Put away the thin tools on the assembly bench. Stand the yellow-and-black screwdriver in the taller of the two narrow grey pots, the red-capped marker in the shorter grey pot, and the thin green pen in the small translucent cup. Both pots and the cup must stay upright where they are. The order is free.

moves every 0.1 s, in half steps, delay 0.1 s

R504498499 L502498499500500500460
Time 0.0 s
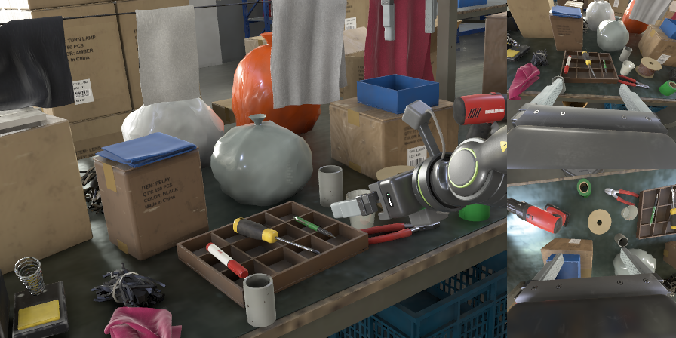C519 R578539554500600500414500448110e637509517 L531578429458542580587496548110e590507341

L499500506500498500460
L496506518500496500460
L488516538499492498460
L478526558496486498460
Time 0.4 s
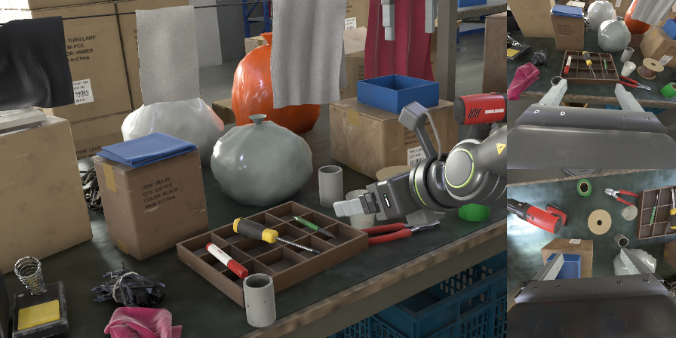C519 R579539554500600500414500448110e637509517 L530579432456543579586496550086e590509342

L471532573495482496460
L468536579493482493460
L468538582491484491472
L468538582490484490500
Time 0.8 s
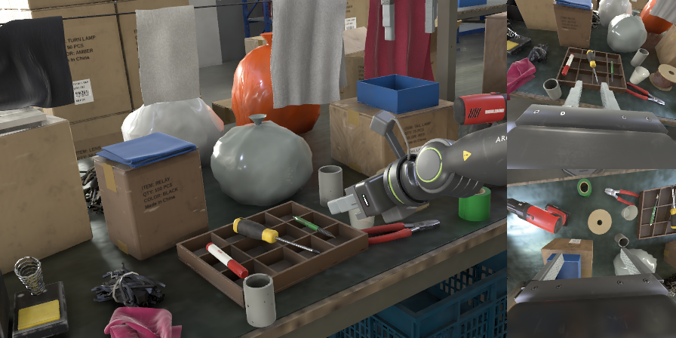C519 R579539555500600500414500448110e637509517 L523587449448548571579495561028e591526355

R502498496 L469540581486484488500
L471540580485486486500
L471542580481488484500
L470544578478488484500
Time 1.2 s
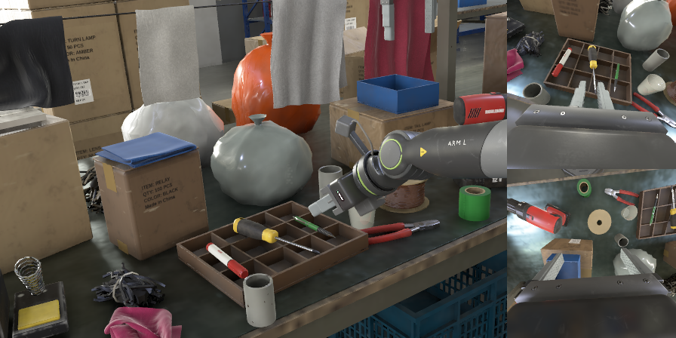C519 R578539554500600500414500448110e636509517 L515597467446560559571494570022e587540375

L471546565478488484500
L473546549477488482500
L481536531481492487500
L489522515487496492500
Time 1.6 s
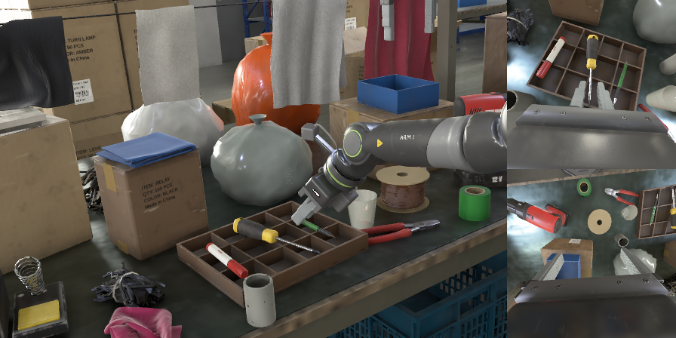C519 R578539554500600500414500448110e636509517 L509607481451575543564498577022e579546398

L497510502492498496500
L502500499
hold
hold
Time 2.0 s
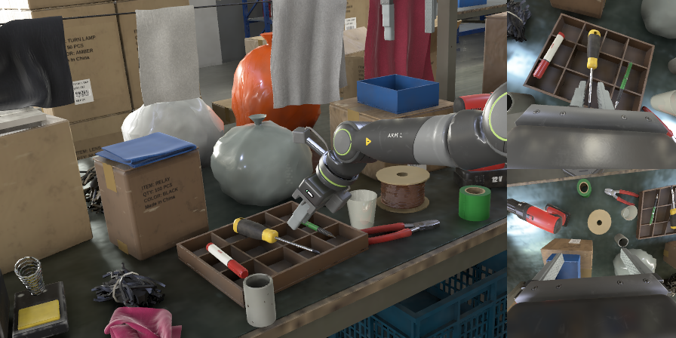C519 R578539554500600500414500448110e636509516 L507610482452579539563500577022e576547404

hold
hold
hold
hold
hold
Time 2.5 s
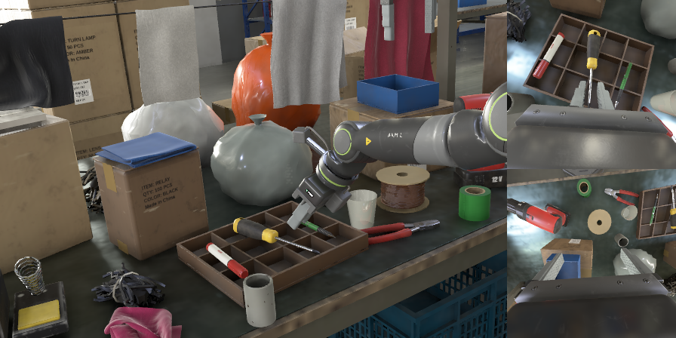C519 R578539554500600500414500448110e636509516 L507610482452579539563500577022e576547404

L500504503
L493514507
L485528513
L478536518
L480536520
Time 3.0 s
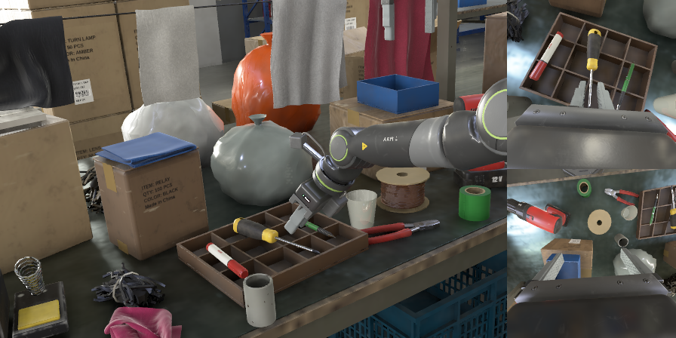C519 R578539554500600500414500448110e636509516 L505614484452579539563500577022e575547408

L483530517500498500500
L490520510
L495510503
L500502500
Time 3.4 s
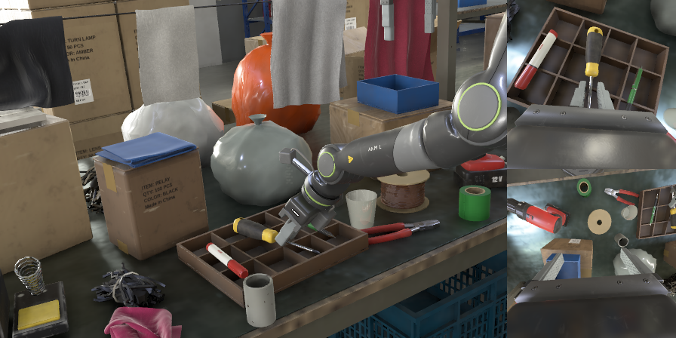C519 R578539554500600500414500448110e636509516 L501621488452579539563500578022e571546416

hold
L502498499500500500478
hold
hold
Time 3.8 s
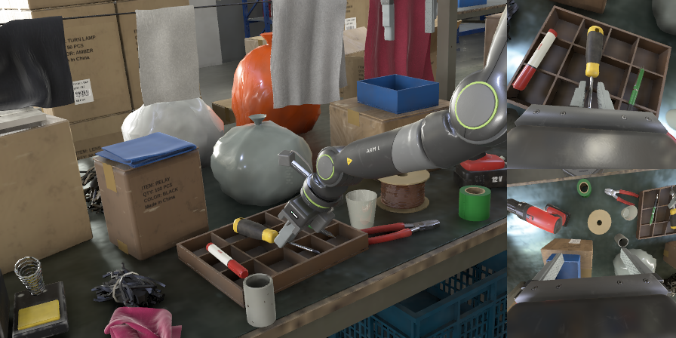C519 R578539554500600500414500448110e636510516 L500622488452579539563500578022e571546417

hold
hold
hold
hold
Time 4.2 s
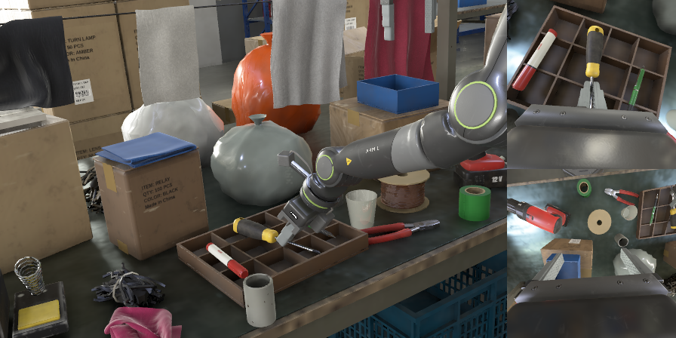C519 R578539554500600500414500448110e636509516 L500622488452579539563500578005e571546417

hold
L503486500
L503474500
L503452500503498500500
L504430499508494497500
L504414499517484486500
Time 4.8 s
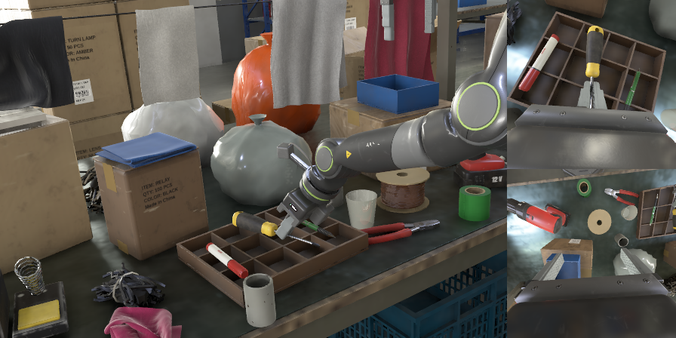C519 R578539554500600500414500448110e636509516 L500616488452579539562499578005e571546414

L504402502527472476500
L505400507537462469500
L508402514542456463500
L517408530541454458500
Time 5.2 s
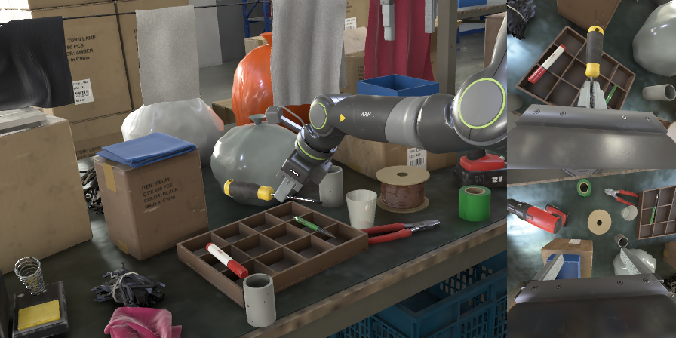C519 R578539554500600500414500448110e636509516 L501596489457578545543474587005e567543404

L525414549539454455500
L533430567538456453500
L539448578537456452500
L543462587534456451500
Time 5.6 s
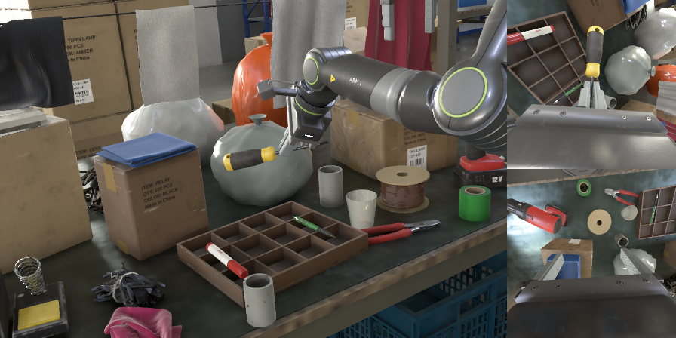C519 R578539554500600500414500448110e636509517 L505578499466576555497441581005e561541405

L544474592533456450500
L545484591532456448500
L545490591530458446500
L545492591528460446500
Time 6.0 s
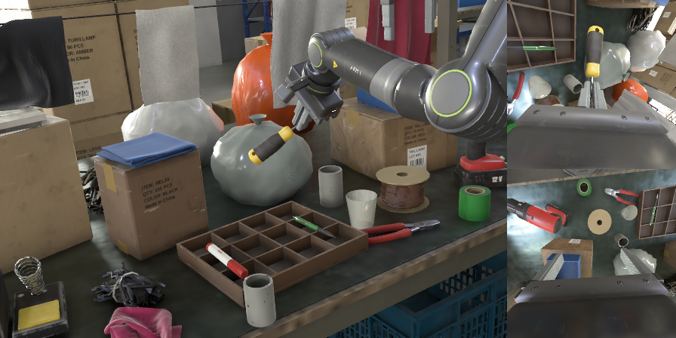C519 R578539554500600500414500448110e636510516 L515572519476573564448435555005e564543420

L545494591526460444500
L545500591522460442500
L546504588521462440500
L541506579521464443500
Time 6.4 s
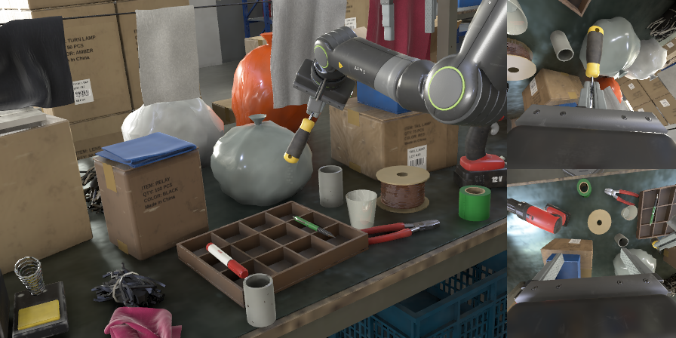C519 R578539554500600500414500448110e636510516 L524572540485568572411459521005e568543437

L534510564517468448500
L523510543511478460500
L515506524505488477500
L507502507502494489500
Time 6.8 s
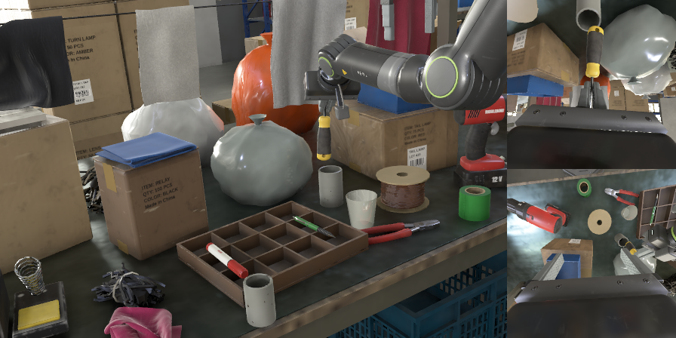C519 R578539554500600500414500448110e636510516 L531575555494563577400495496005e571541448

L504498499
L503498498
hold
hold
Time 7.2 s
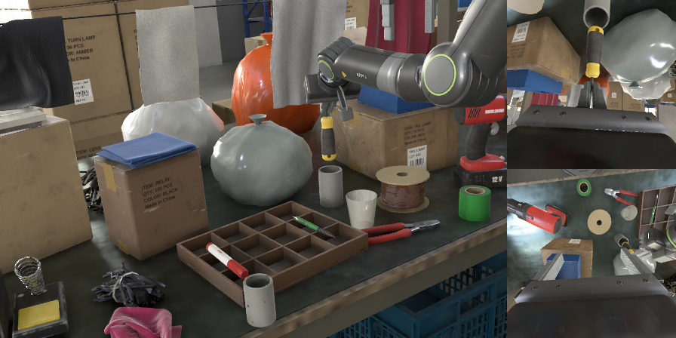C519 R578539554500600500414500448110e636510516 L532576556495563578400500493005e571540449

L504504499
L504514499501500502500
L503528498
L504542495
L504548495
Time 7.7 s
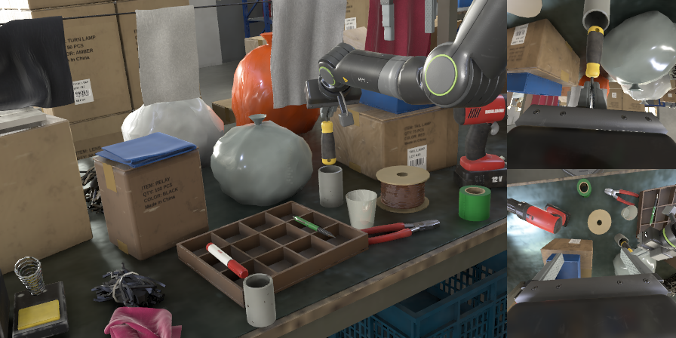C519 R578539554500600500414500448110e636510516 L532579556495562578400500493005e571541449

L502552496
L503552498
L505550497
L502542496
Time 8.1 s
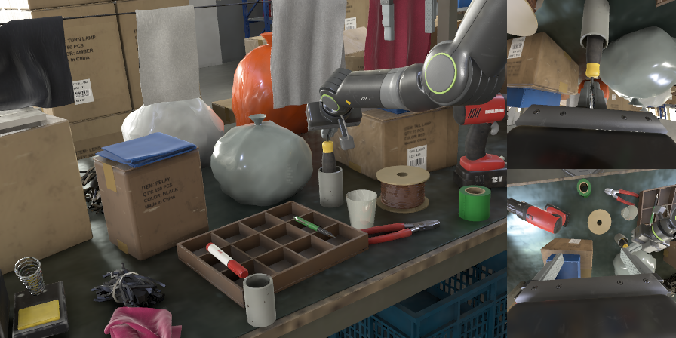C519 R578539554500600500414500448110e636510516 L532592556495562578400500493005e572540451

L502532496
L503520498
L503510498
hold
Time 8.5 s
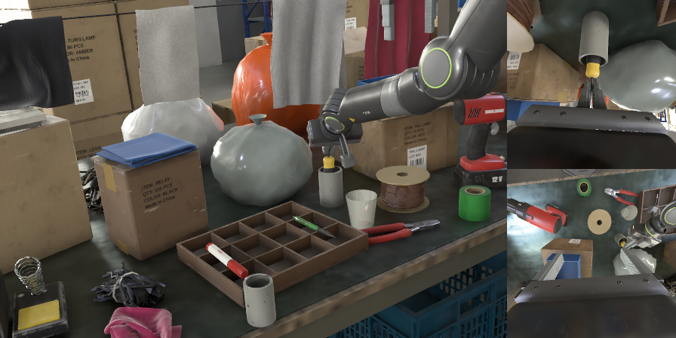C519 R578539554500600500414500448110e636510516 L532600555495562578400500493005e571538454

hold
hold
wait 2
L505494497
hold
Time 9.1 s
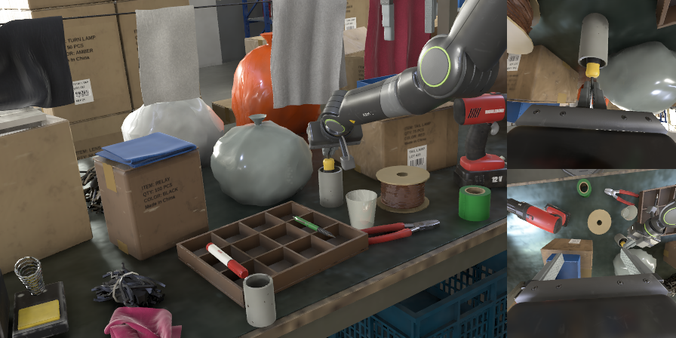C519 R578539554500600500414500448110e636510516 L532600555495562578400500493005e571538454

L506494498
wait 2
L503496498500500500527
hold
L503496498
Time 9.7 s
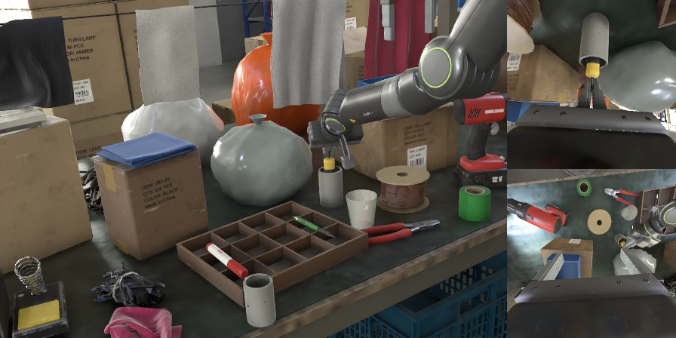C519 R578539554500600500414500448110e636510516 L532600555495562578400500493005e571539454

hold
hold
hold
hold
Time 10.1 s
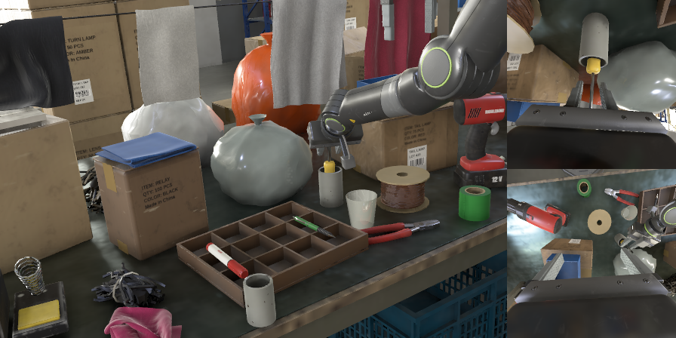C519 R578539554500600500414500448110e636510516 L532600555495562578400500493032e571538454

hold
hold
hold
hold
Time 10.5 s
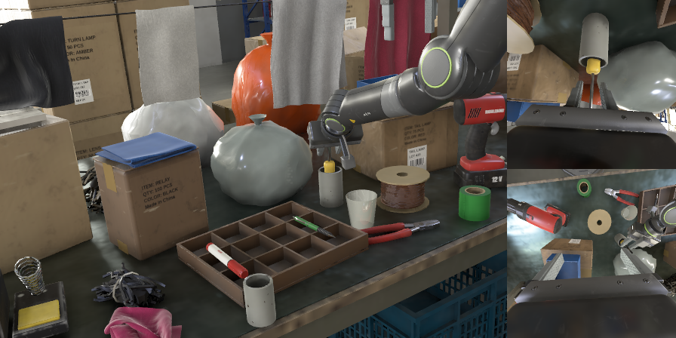C519 R578539554500600500414500448110e636510516 L532600555495562578400500493032e571539454

hold
hold
hold
hold
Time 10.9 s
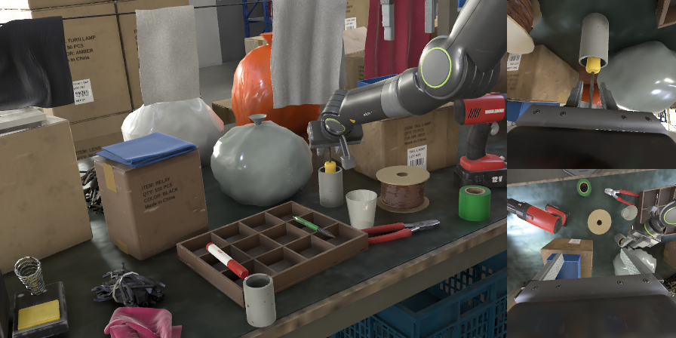C519 R578539554500600500414500448110e636510516 L532600555495562578400500493032e571539454

hold
L503488488
L506478474
L506462454
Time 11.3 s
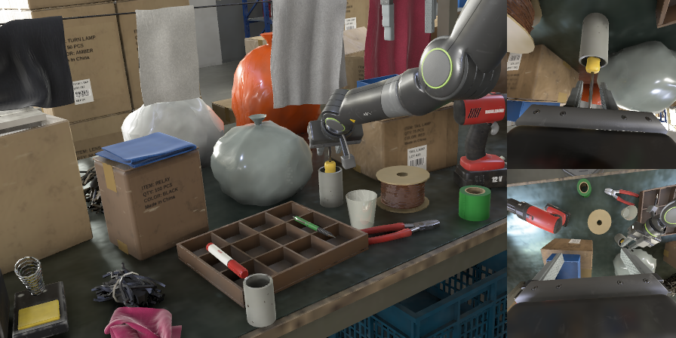C519 R578539554500600500414500448110e636510516 L532599554495562578400500493032e571539452

L509450437500500500494
L508460418497496502500
L506478405491490504500
L504500399480482507500
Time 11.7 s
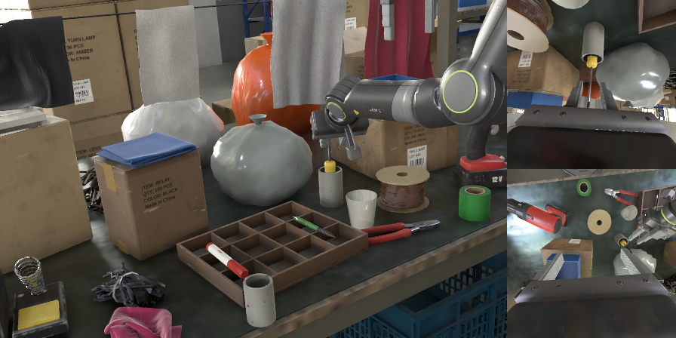C519 R578539554500600500414500448110e636510516 L533591541493563577400499492032e575546436

L503518397471476508500
L503528397470472509500
L501532398471470511500
L498538398469468512500
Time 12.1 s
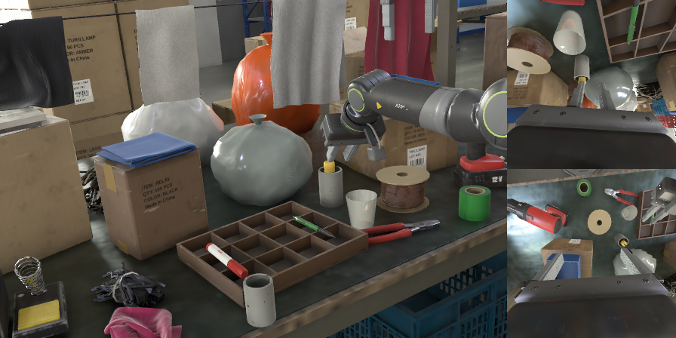C519 R578539554500600500414500448110e636509516 L533594518477576561403490476026e584550421

L493544401469468512500
L489548419471472511500
L484550440474474511500
L486540466480480510500
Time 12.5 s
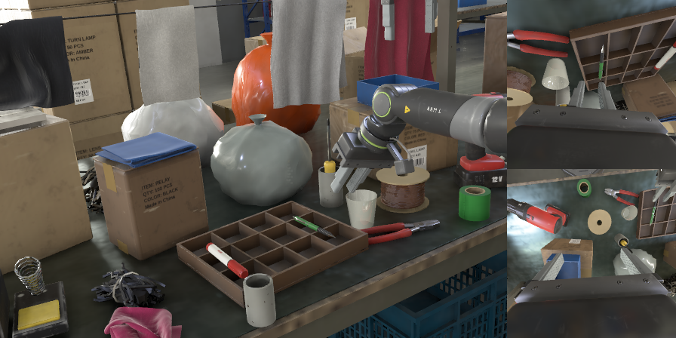C519 R578539554500600500414500448110e636509516 L531603497459584536413475459026e592552415

L489524488487488507500
L496508498
hold
L503498498
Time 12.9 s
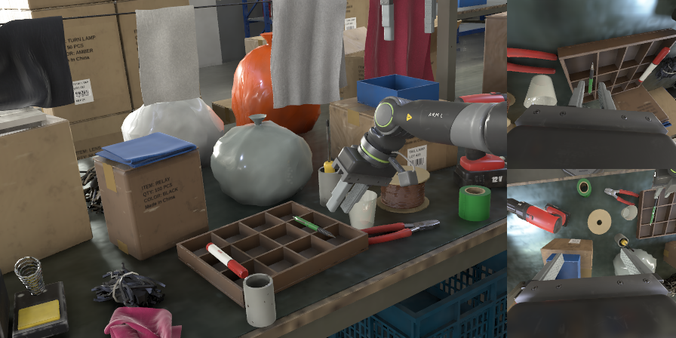C519 R578539554500600500414500448110e636509516 L528610493451584523419466453026e593552419

hold
hold
hold
L501500502
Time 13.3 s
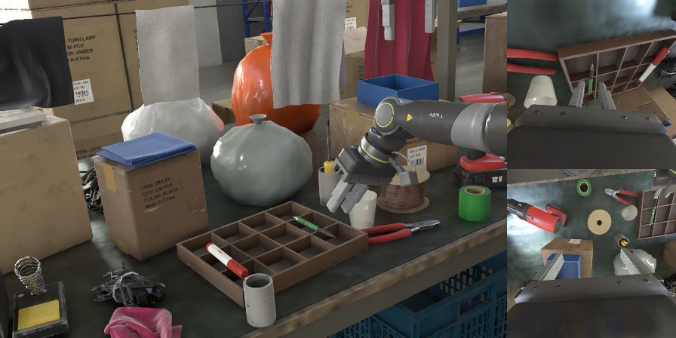C519 R578539554500600500414500448110e636509516 L528610493451584523419466453026e593552419

L501500502
L503500500
hold
hold
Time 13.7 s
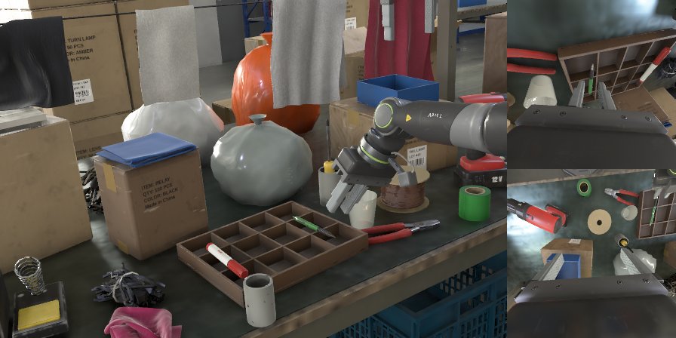C519 R578539554500600500414500448110e636509516 L528610493451584523419466453026e593552419

hold
hold
hold
hold
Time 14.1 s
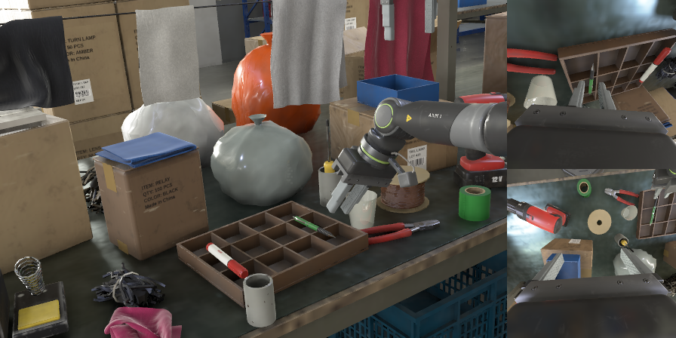C519 R578539554500600500414500448110e636509516 L528610493451584523419466453026e593552419

hold
hold
hold
L497506502
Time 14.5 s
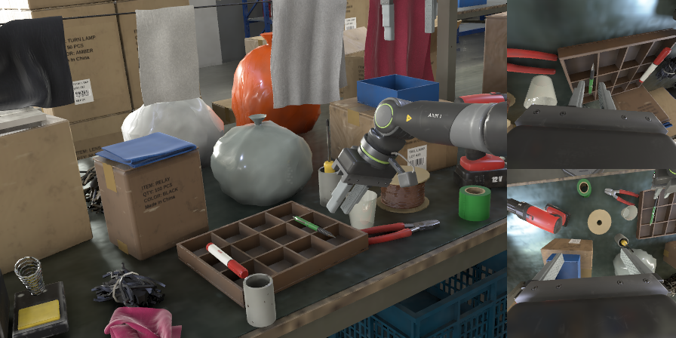C519 R578539554500600500414500448110e636509516 L528610493451584523419466453026e593552419

L491516504
L483530507500498500500
L479540508
L479540508
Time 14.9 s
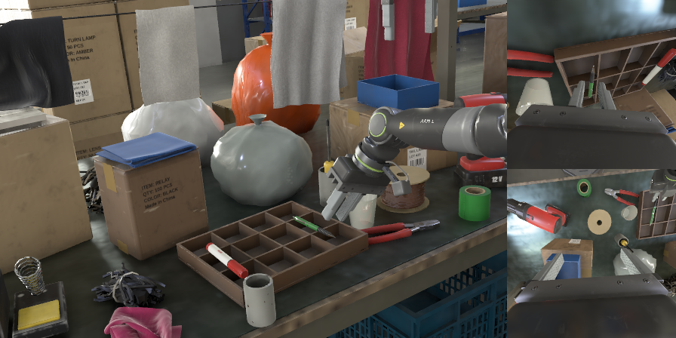C519 R578539554500600500414500448110e636509516 L525616494451585522419466452026e590551421

L480534507
L487522507
L495510503
L500502500
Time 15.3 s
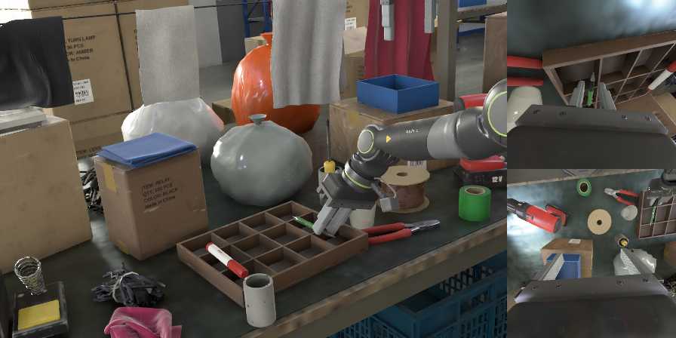C519 R578539554500600500414500448110e636509516 L520623496451585522419466452026e585550426

hold
hold
L502498499500500500474
hold
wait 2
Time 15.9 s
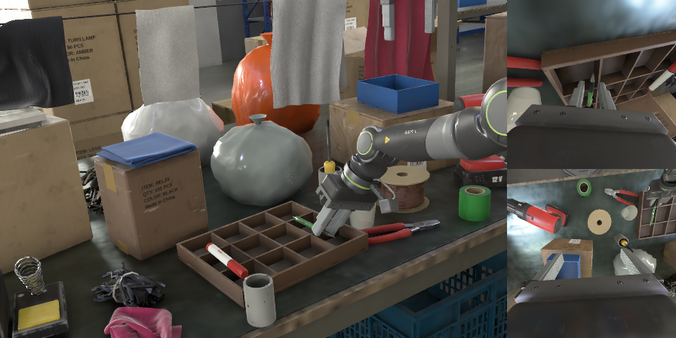C519 R578539554500600500414500448110e636509516 L520623496451585522419466452026e585550427

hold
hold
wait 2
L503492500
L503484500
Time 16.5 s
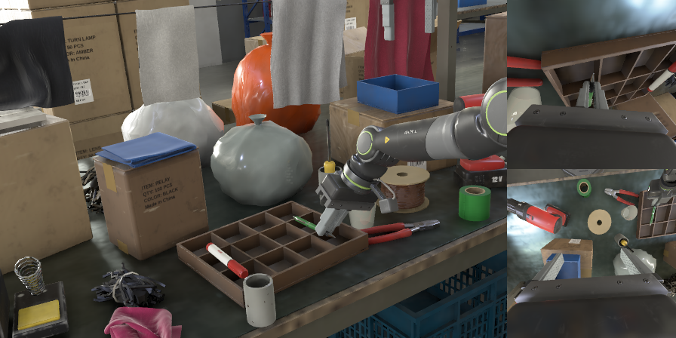C519 R578539554500600500414500448110e636509516 L520623496451585522419466452008e585550427

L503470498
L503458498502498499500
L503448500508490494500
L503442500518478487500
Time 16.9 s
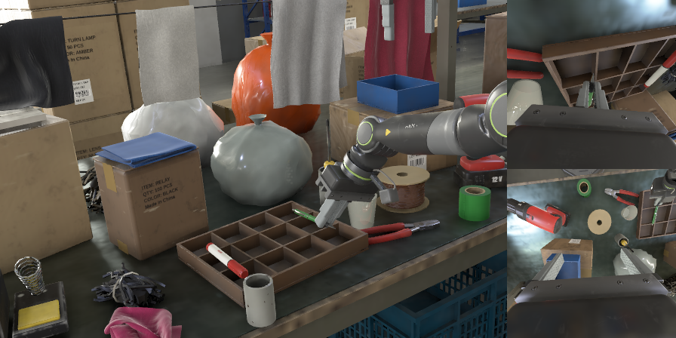C519 R578539554500600500414500448110e636509516 L520617496452585522419467451009e586550424

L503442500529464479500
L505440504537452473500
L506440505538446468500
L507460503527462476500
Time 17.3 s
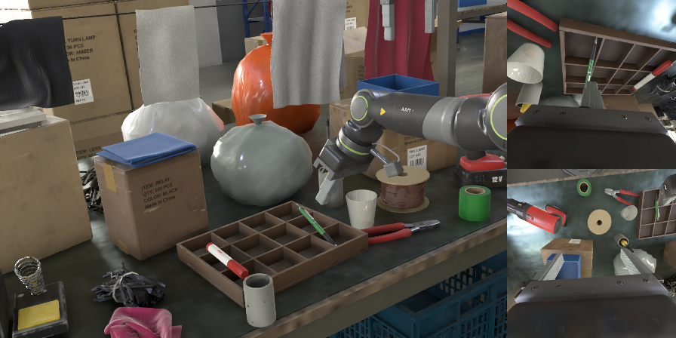C519 R578539554500600500414500448110e636509516 L521605497458586528432491427000e583550419

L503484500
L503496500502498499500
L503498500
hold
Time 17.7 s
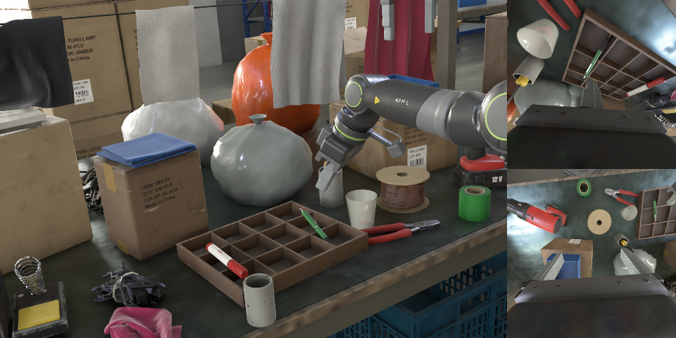C519 R578539554500600500414500448110e636509516 L521599497462587532445507416000e581549417

L503500500497502502528
L502506506489504505500
L501518512475506510500
L503528518462512515500
